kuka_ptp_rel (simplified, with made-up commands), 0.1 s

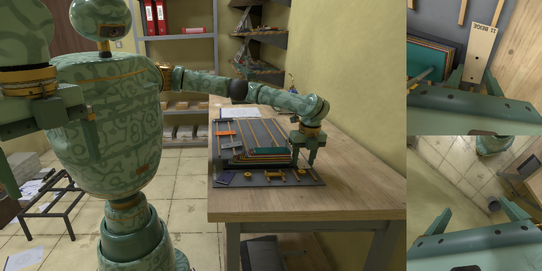R joints 134 67 -100 113 164 -136 99, 386 -334 283, 0 0 -100, 0 100 0, 110. L joints 84 30 -78 46 111 -110 -4, 615 343 23, -6 6 -100, 81 59 -1, 48. Torso joints 334. Base. Camera 753 -461 463, -53 75 -40, 82 56 -5

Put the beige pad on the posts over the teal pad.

L: GRIP(34.0)
